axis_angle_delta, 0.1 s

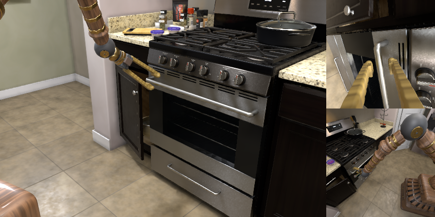R 1097 53 686, 67 -39 -63, 61 -19 76, 48. Camera -202 -693 1196, 81 43 -41, 47 -88 0

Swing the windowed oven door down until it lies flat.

position: 0.6 -0.6 -0.8; gripper: 0.8
